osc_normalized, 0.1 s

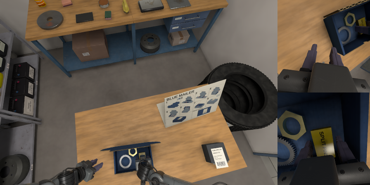R 117 -31 20, 17 4 -98, 24 -97 0, 59. L 75 231 140, 26 -37 -89, -32 -91 28, 34. Base. Camera 216 6 997, 36 4 -93, 11 -99 0

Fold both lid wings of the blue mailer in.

[0.000, -0.003, 0.044, 0.000, 0.000, 0.000, -0.26, 0.000, 0.000, 0.000, 0.000, 0.000, 0.000, 0.28, 0.000, 0.000, 0.000]
